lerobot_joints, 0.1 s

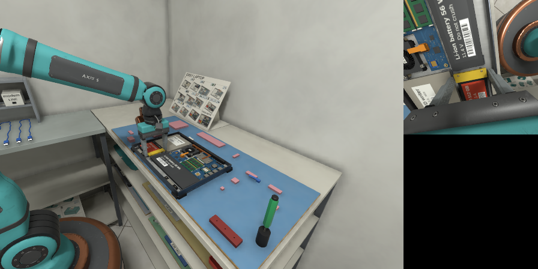R joints -7 -13 125 -1 68 -93, 494 54 43, 1 -1 -100, -98 -19 0, 76. Camera 328 -593 431, 46 78 -43, 87 -49 5
{"j1.pos": -7.4, "j2.pos": -13.2, "j3.pos": 125.0, "j4.pos": -0.6, "j5.pos": 67.8, "j6.pos": -93.4, "grip.pos": 69}

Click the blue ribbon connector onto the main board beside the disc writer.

{"j1.pos": -7.3, "j2.pos": -13.3, "j3.pos": 124.5, "j4.pos": -0.6, "j5.pos": 68.5, "j6.pos": -93.5, "grip.pos": 69}
